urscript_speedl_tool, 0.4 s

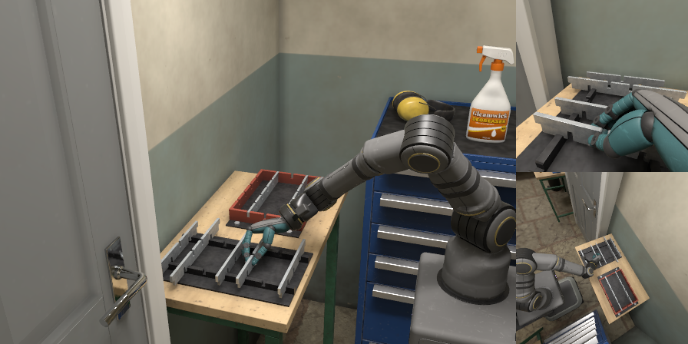R -30 699 1016, -32 71 -63, -91 -5 41, 0, tips 12 33 104, 19 45 106, 5 45 105. Base. Camera 731, -1 43 90, 100 2 0

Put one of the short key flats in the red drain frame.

speedl(in_tool([0.023, 0.022, -0.141, -0.23, -0.02, 0.23]), a=5)
rq_move(255)
set_thumb([0.000, 0.000, 0.000])
set_index([0.000, 0.000, 0.000])
set_middle([0.000, 0.000, 0.000])
set_base([0.000, 0.000, 0.000])
